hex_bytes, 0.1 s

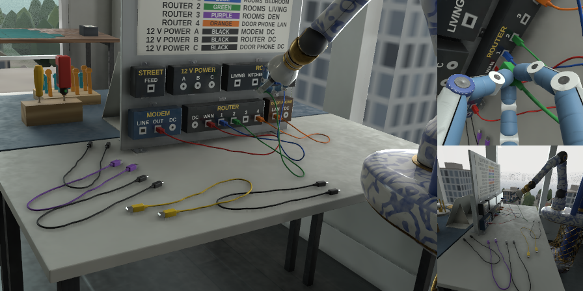R 157 300 1458, -38 65 66, 36 76 -54, 5, tips 0 -5 144, 12 5 145, -12 5 145. Base. Camera 1315, 2 32 95, 100 -7 0

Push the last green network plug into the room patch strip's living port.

8017738C580080F80DF55800800800800800800800800800800800800
